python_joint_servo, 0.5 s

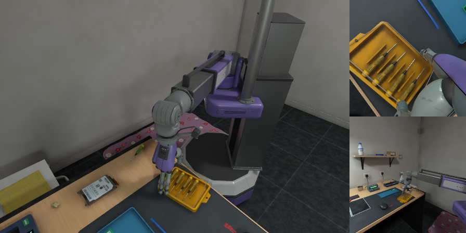R joints -66 97 198 2 -94 4, 290 611 54, -30 -48 -83, 37 74 -56, 93, tips 19 31 111, 27 141 91, 4 148 99, -10 40 106, -18 32 71. Torso joints 445. Camera 282 1109 625, 3 -81 -58, -100 -4 1
arm.servo_j([-1.154, 1.696, 0.198, 0.043, -1.642, 0.077])
arm.gripper.move(0.093)
arm.move_thumb(0.019, 0.031, 0.111)
arm.move_index(0.027, 0.141, 0.091)
arm.move_middle(0.004, 0.148, 0.099)
arm.move_ring(-0.010, 0.040, 0.106)
arm.move_little(-0.018, 0.032, 0.071)
torso.move(0.445)

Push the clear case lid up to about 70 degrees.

arm.servo_j([-1.140, 1.703, 0.266, 0.078, -1.878, 0.084])
arm.gripper.move(0.080)
arm.move_thumb(0.018, 0.038, 0.105)
arm.move_index(0.028, 0.134, 0.099)
arm.move_middle(0.003, 0.132, 0.114)
arm.move_ring(-0.010, 0.040, 0.105)
